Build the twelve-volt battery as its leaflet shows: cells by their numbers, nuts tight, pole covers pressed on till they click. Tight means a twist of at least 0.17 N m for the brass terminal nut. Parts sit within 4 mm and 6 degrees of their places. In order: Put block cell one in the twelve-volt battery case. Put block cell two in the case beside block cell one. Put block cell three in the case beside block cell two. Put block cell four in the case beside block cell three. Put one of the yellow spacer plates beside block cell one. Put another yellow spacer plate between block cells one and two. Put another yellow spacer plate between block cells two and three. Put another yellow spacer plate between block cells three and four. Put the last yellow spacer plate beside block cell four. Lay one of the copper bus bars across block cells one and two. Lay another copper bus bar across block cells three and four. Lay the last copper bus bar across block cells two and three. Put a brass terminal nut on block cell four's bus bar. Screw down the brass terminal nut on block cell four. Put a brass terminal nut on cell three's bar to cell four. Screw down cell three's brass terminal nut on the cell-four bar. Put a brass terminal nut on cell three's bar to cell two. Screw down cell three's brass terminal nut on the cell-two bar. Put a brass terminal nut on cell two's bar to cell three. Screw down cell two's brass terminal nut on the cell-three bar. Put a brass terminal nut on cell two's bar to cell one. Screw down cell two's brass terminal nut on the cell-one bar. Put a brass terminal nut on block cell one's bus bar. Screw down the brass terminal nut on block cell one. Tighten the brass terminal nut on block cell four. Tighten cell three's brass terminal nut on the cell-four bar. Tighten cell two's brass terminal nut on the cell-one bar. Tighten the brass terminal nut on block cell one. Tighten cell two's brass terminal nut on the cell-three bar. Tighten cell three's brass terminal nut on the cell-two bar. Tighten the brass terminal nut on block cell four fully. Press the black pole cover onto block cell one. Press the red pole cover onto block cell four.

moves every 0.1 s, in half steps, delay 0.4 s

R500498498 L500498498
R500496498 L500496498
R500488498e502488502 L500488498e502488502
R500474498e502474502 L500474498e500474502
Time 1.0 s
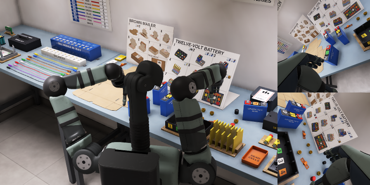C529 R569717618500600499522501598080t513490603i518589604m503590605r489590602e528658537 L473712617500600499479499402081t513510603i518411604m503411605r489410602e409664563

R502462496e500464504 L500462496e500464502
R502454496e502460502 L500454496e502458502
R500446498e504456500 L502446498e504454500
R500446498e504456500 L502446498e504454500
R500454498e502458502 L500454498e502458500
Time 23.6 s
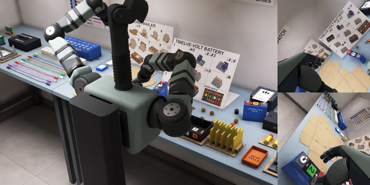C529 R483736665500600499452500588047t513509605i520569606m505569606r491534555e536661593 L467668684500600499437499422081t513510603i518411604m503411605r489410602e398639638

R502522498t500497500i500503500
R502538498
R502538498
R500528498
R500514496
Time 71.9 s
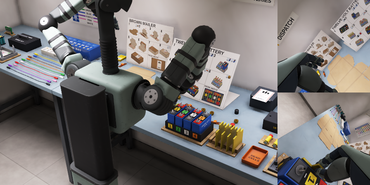C529 R525740641506599509431498573001t512531604i519543606m505545605r492536547e552632587 L452668717500600499437499422081t513510603i518411604m503411605r489410602e383640671

R502500498t501503499i500499500m500499500
Rt500499500i500501500m500501500
R500494498
R500472496t500499500i500501501m500501500
R503448494i500502501m500502500
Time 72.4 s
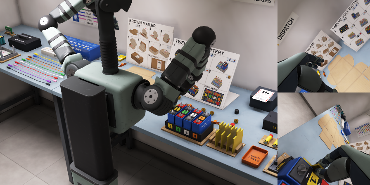C529 R525740641506599509431498573001t512530604i520543606m505546605r492536547e552632587 L452668717500600499437499422081t513510603i518411604m503411605r489410602e383640671

R520436478500500502500t501498500i500505501m500504500
R545438460498498502500t501494500i499509500m500506500r500499502e505470419
R575448439496494502500t500495500i500510500r500499504
R595462421494494505500t500498500i500509500r500500505
R605474414494494505500t500501500i501503499r500499505
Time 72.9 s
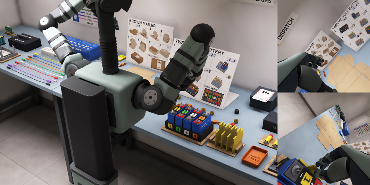C529 R527732639506599509431497573005t512528604i520545606m505548605r492536547e550626580 L452668717500600499437499422081t513510603i518411604m503411605r489410602e383640671

R606484412492492505500r500499504
R608496412492492503500r500499503
R606506412494492503500
R601520416494494503500r500500501
R590532426494494503500r500500501
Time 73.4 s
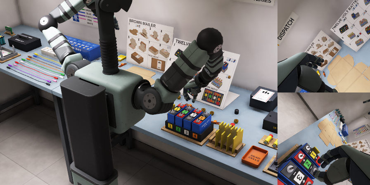C529 R551722619502600505427497568016t513525604i520554606m505553605r492534553e554624555 L452668717500600499437499422081t513510603i518411604m503411605r489410602e383640671

R562538448494496503500
R534538473496498500500
R511524489
hold
hold
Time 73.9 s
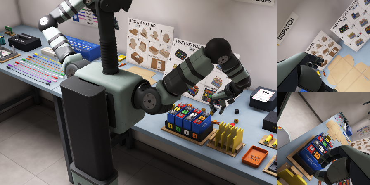C529 R575728600498600501423498564015t513525604i520554605m505553605r492534555e560631550 L453668717500600499437499422081t513510603i518411604m503411605r489410602e383640671

R498498498
hold
hold
R500500500
hold
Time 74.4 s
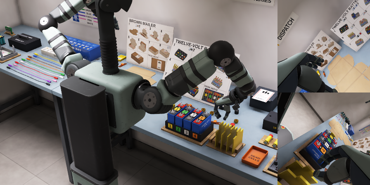C529 R576731598498600500423499564015t513525604i520554605m505553605r492534555e562633551 L452668717500600499437499422081t513510603i518411604m503411605r489410602e383640671

R498498500
hold
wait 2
R498520500
R496540500500498500500
R498542500
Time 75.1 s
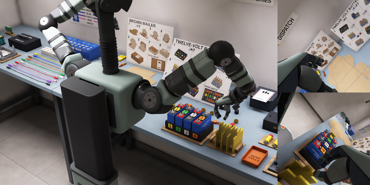C529 R577731599498600500423499564015t513525604i520554605m505553605r492534555e562633551 L452668717500600499437499422081t513510603i518411604m503411605r489410602e383640671

R500534498
R498518498
hold
hold
hold
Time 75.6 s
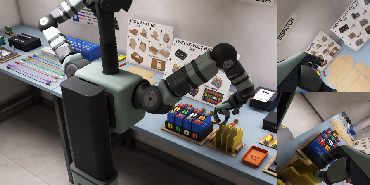C529 R576739599498600500423499563015t513525604i520554605m505553605r492534555e565636554 L452668717500600499437499422081t513510603i518411604m503411605r489410602e383640671

hold
hold
Rt500503500i500497500m500496500
Rt500505500i500495500m500495500
Rm500495500
Rt500505500i500495500m500495500
